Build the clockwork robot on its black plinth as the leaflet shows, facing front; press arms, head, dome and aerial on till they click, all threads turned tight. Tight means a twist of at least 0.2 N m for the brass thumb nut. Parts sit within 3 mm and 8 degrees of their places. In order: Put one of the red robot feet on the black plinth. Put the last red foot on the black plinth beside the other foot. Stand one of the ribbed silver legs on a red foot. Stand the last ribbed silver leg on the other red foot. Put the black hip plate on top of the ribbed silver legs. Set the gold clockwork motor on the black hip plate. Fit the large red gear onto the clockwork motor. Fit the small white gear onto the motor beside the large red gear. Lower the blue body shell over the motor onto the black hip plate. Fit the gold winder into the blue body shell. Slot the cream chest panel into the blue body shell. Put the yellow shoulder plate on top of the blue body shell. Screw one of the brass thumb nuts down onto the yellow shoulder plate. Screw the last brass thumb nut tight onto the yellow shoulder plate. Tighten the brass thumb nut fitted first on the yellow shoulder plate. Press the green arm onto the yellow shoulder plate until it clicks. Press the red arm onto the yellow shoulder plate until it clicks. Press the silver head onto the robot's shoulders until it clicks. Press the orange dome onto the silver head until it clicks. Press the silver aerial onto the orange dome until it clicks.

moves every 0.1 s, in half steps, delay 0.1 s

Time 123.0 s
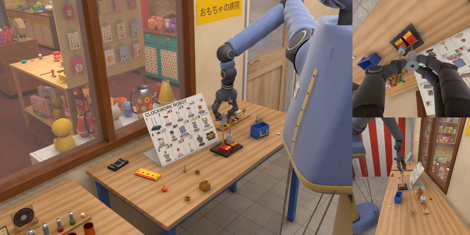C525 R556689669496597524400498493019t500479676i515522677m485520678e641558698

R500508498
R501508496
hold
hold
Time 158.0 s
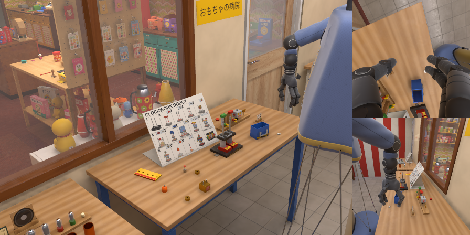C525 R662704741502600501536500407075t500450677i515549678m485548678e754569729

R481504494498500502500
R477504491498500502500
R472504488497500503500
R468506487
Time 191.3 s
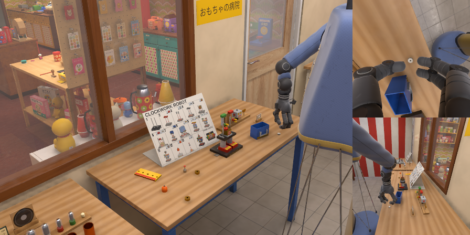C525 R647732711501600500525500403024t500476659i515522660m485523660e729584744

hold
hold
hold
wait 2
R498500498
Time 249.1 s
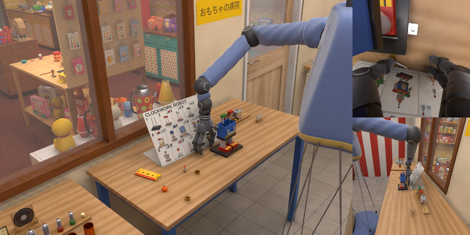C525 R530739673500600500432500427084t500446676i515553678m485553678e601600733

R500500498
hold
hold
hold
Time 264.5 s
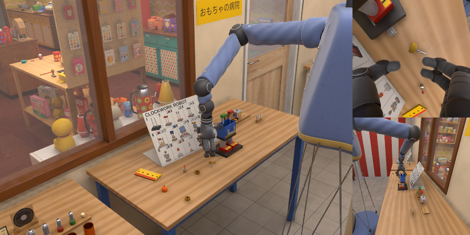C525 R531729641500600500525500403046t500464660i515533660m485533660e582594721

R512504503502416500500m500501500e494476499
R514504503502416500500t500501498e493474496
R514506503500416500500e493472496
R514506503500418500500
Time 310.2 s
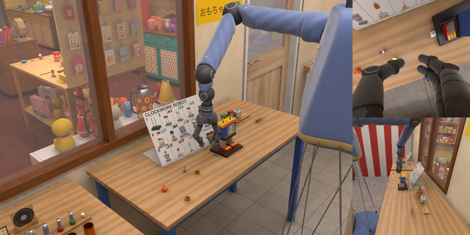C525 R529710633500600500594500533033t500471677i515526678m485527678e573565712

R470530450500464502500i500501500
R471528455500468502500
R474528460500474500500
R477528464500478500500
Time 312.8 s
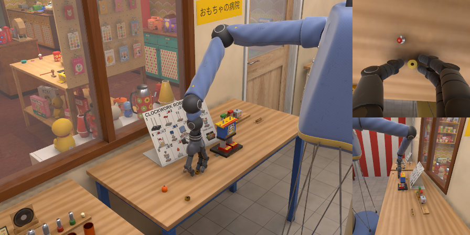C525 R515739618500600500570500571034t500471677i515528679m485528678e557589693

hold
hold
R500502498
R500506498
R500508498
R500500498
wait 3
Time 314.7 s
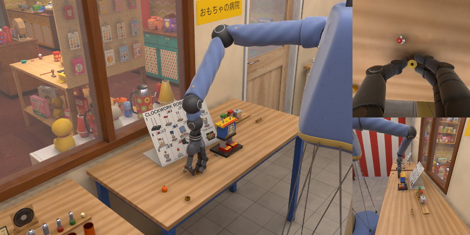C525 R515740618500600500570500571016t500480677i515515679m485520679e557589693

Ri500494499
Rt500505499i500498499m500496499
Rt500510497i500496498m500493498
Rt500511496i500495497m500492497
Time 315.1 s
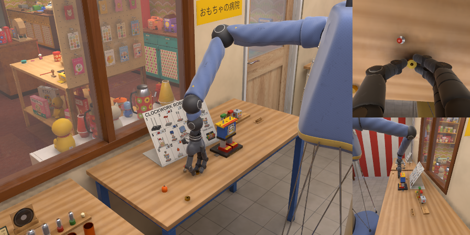C525 R515740618500600500570500571014t500480677i515514679m485519678e557589693

Ri500493497
Rm500492497
hold
hold
R502478498m500491497
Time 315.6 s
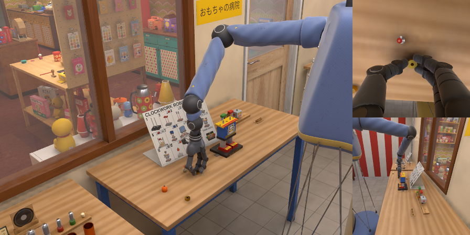C525 R515740618500600500570500571012t500481676i515513678m485519678e557590693

R504450499
R508420508500490502500t500510496i500492497
R516400520502478500500
R533398538502468498500t500511496i500491497m500490497e528404539
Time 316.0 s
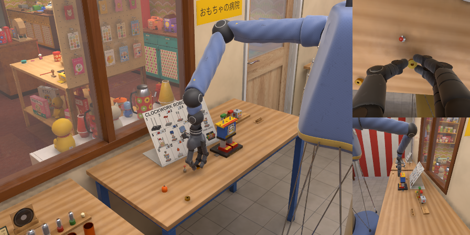C525 R516726620499600500566501575012t500481676i515513678m485519678e560577698

R546404551500460498500t500512496m500489497e543404548
R555412565500456498500e560410562
R562422573500454498500i500491496m500489496e570420566
R567428580500450498500e578424566
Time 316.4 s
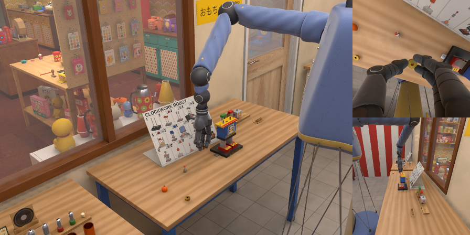C525 R526705632499600500541500591012t500482677i515513678m485519679e572557711

R570436583501448496500e586430566
R572442583501450496500e593438563
R572446585502454498500e599444562
R572454583502458498500e602454559
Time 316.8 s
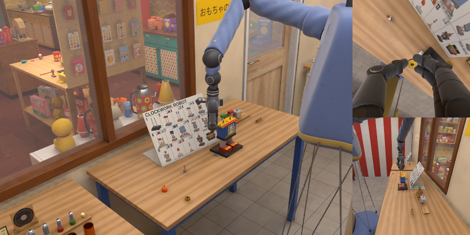C525 R540693647499600500508500600012t500481677i515513678m485519678e588546722

R569466578501462496500e604472559
R557486568501472496500e594516559
R545506555500480498500e580552554
R528520533502488498500e552564542
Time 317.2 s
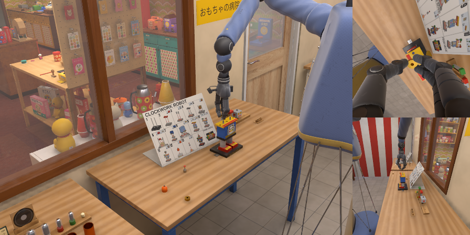C525 R556685666499600500479500598012t500481677i515513678m485519678e615545739

R512524513502494498500
R502518500
R501508496
hold
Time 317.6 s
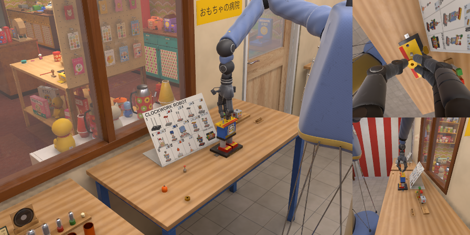C525 R558689670500600500474500597012t500481677i515513678m485519678e617551741

hold
R500500498500498500500
hold
hold
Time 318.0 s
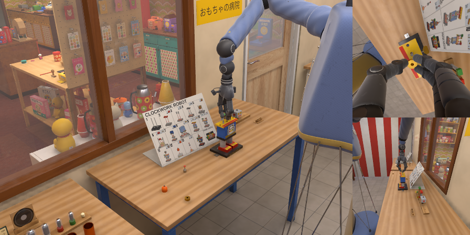C525 R559689670500600500473500596012t500481677i515513678m485519678e617551741

hold
R499500496
R495500495
R493502494
R493502494
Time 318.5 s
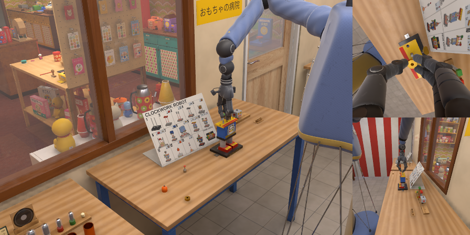C525 R558689669500600500473500596012t500481677i515513678m485519678e616551741

R492500492502502500500
R492500492
R493502494500500498500
R493504494500500498500
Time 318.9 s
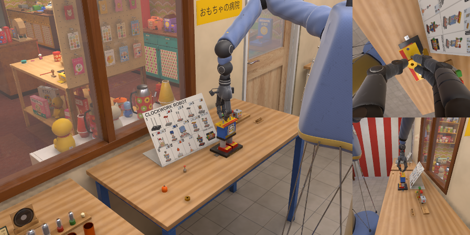C525 R556690668500600501474499597012t500481677i515513678m485519678e613551740

R493504494
R495506495
R499510496
R502512498
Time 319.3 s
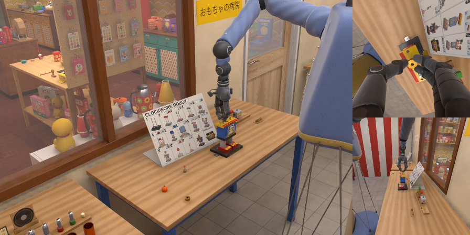C525 R554691668501600501474499597012t500481677i515513678m485519678e611552739

R502510498
R503510497
R501510496
R501510496
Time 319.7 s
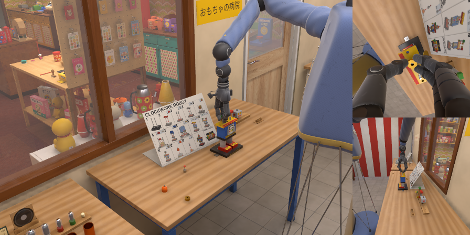C525 R555693668501600501474499597012t500481677i515513678m485519678e611553739

R501508496
R501508496
R501506496
R500500498t500512495i500492497
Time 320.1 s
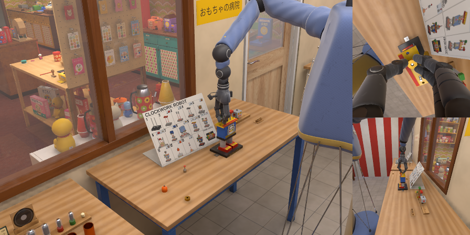C525 R554695668501600501474499597012t500481677i515513678m485519678e610554739

hold
hold
R501500496
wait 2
R500500498500540500500
R498500498500580500500
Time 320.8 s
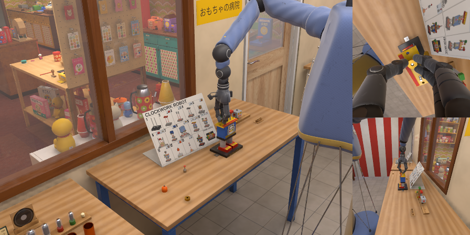C525 R554694668501600501487499599012t500482677i515513678m485519678e611555739

R500500498500594500500e507514506
R501500496500594500500
R501500496500594500500
R501500496500594500500e509514506
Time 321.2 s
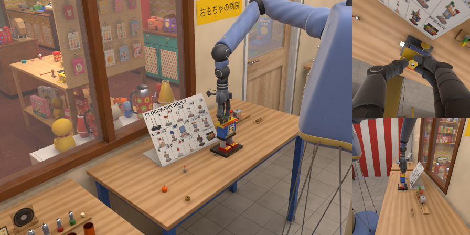C525 R554695668502600500548499588012t500482676i515514678m485519678e612558740

R501500496500592500500
R501500496500592500500
R501500494500594502500e513514507
R501500494500594502500
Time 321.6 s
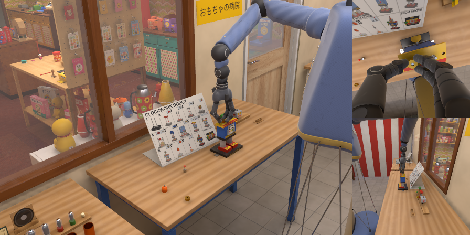C525 R554695669502600499597499526012t500482676i515514678m485519678e615562742

R501500494500592500500
R499500494498592500500e513516507
R500500492500594502500
R500500492500594502500e509514504
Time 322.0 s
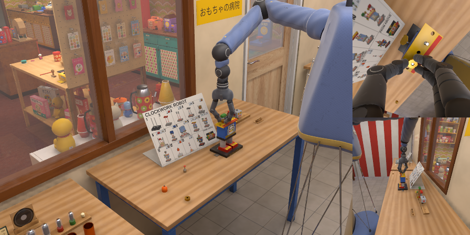C525 R554695670501600498590499456012t500482676i515514678m485519678e618565744

R498500491500594502500e509508506
R498500491500594502500e509510506
R498500491500594502500e505512503
R495500493500592502500
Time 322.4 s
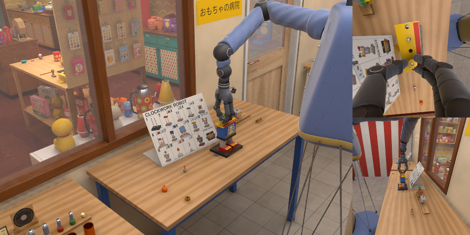C525 R555695670499600499538499407012t500481676i515513678m485517678e619567745

R495500493500594502500
R495500493500594502500e505514503
R495500495500592502500
R495500495500590502500e500506500
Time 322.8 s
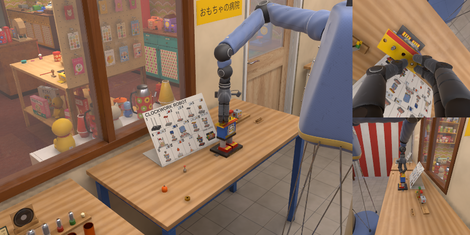C525 R555695669499600500468499405012t500481677i515513678m485517678e620571745

R495500495500590502500
R495500495500590502500
R495500495500590502500e500510500
R495500497500590502500i500493498m500492497
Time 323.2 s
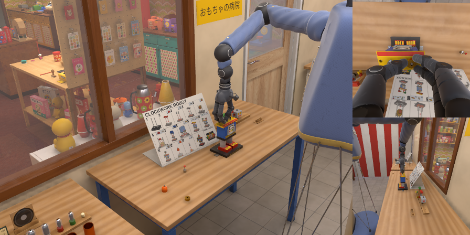C525 R556695669499600501415499448012t500480677i515512678m485517678e620573745

R495500497500590502500
R495500497500590502500
R495500497500590502500e492502498
R497500497500590500500
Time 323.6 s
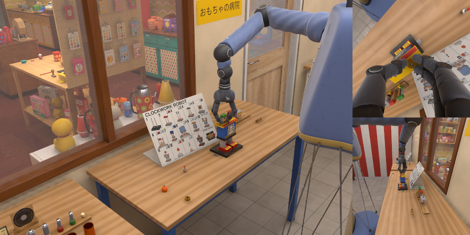C525 R555695668499600501401499515012t500480677i515512678m485517678e619575745

R497500497502562500500
R498500498502522502500
hold
hold
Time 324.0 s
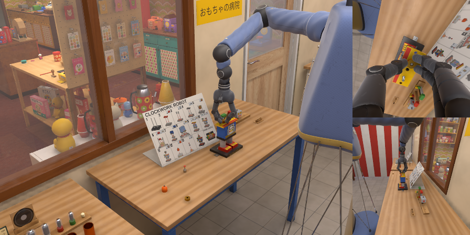C525 R555695668500600502409499542012t500480677i515512678m485517678e619576744

Rt500508497i500496498m500495498e495486497
R498500498500498500500t500501500i500499500m500499500e495478497
R498502498498498500500t500499500i500501500m500501500e497476497
R500502498496492499500t500498500i500503500m500503500e504478501
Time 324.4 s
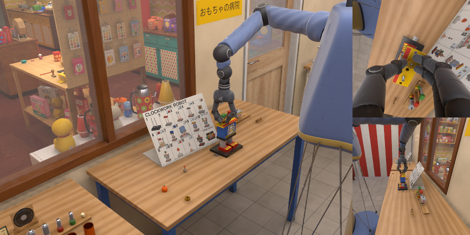C525 R555695668500600501409499541014t500478677i515512678m485518678e618572744

R502502498498460500500t500497500i500504500m500504500
R502502498500424500500t500494500i500509500m500506500e502490500
R502502498500410500500t500494500i500512500m500507500
R500500500500408500500t500498499i500509500m500504500e498486498
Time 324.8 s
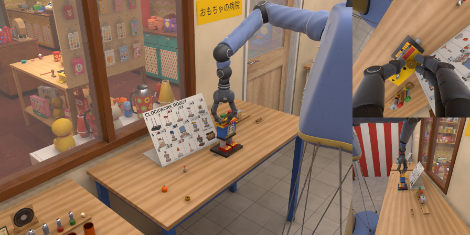C525 R555695668500600500400500495027t500473677i515521678m485524678e618570744

R500500500502408500500
R500500498502408500500t500501500
R500500498500408498500e495486497
R500500500500408498500
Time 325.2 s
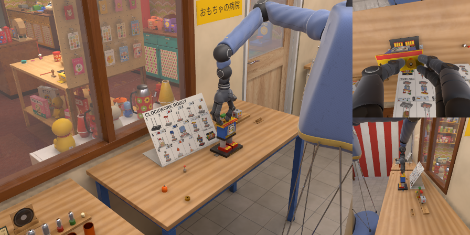C525 R555695669500600500428500431030t500473677i515526678m485526678e617567743

R498500498500408500500
R500500498500410500500e495488495
R500500498502412500500
R499500496500412500500e503504503
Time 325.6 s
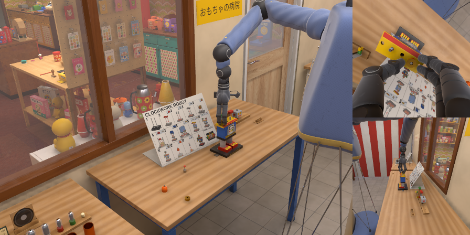C525 R555695669500600500489500401030t500473677i515526678m485526678e616564743

R498500498500410500500
R498500498502408500500
R501502496502408500500e493490494
R499500496500408500500
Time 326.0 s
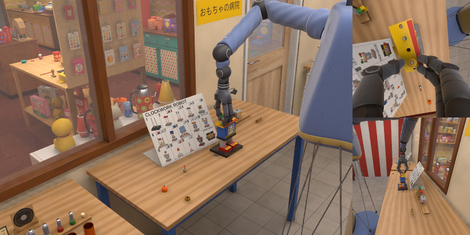C525 R554695669500600500557500418030t500473677i515526678m485526678e616564743

R499498496500408500500e495486495
R501500496500408500500
R501502496500408500500e497486497
R501500496502410500500
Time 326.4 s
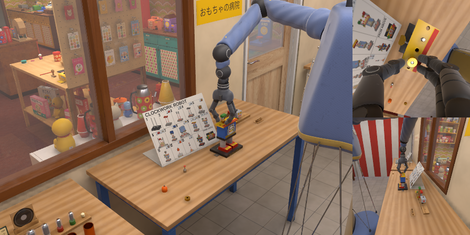C525 R554695669500600499597500475030t500473677i515526678m485526678e615561742

R501500496502410500500
R501502494500408500500e495486495
R501500496500408500500
R503500497500408500500
